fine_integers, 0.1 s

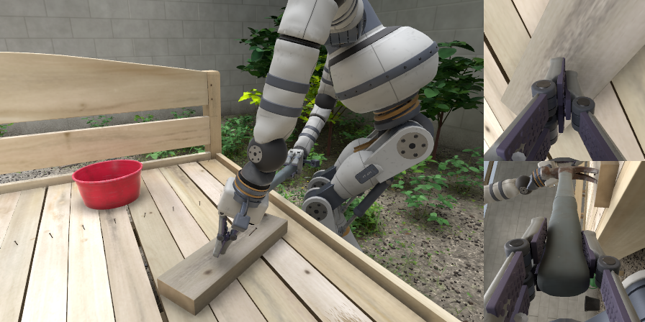R 183 85 97, -5 99 12, 1 12 -99, 32. L 238 542 92, 41 -4 -91, -88 -27 -39, 0. Camera 14 1058 470, 31 -89 -33, -95 -32 -1
18263,8549,9678,-14530,-500,227,3198,23809,54219,9193,-22752,17438,-5227,0

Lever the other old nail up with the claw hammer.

18259,8538,9686,-14497,-488,218,2196,23159,50445,9193,-22338,19321,-6389,0
